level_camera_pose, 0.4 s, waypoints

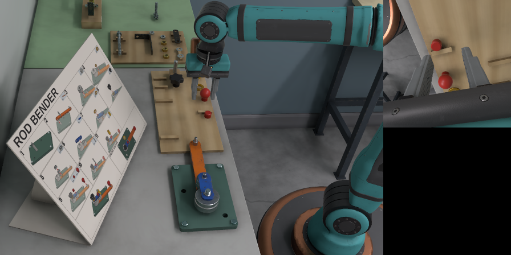R 104 807 1064, -1 100 -1, -99 -1 -11, 41. Camera 899, 6 66 75, 100 -9 0
R526702516499600499401499489041

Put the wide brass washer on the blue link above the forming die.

R526708552499600500401500489041
